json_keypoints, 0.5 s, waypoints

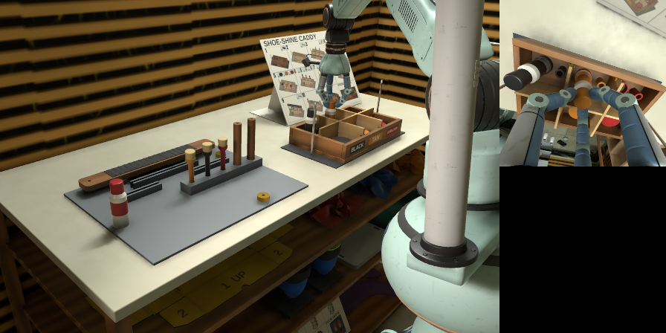R 496 -353 116, -4 1 -100, -20 -98 -1, 21, tips 0 -19 146, 16 10 146, -16 9 147. Base. Camera -281 782 527, 64 -64 -43, -70 -71 2
{"arm": {"points": [499.9, -355.0, 236.0, 499.6, -333.4, 116.2, 491.4, -373.4, 115.9], "thumb": [0.0, -18.6, 146.3], "index": [16.1, 9.5, 145.8], "middle": [-15.5, 8.8, 146.9]}, "base": [0.0, 0.0, 0.000]}

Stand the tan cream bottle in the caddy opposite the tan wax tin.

{"arm": {"points": [499.7, -354.9, 232.0, 499.7, -332.6, 112.2, 491.2, -374.3, 112.0], "thumb": [0.0, -20.8, 146.4], "index": [18.3, 10.5, 145.9], "middle": [-17.6, 9.9, 147.0]}, "base": [0.1, 0.1, 0.001]}
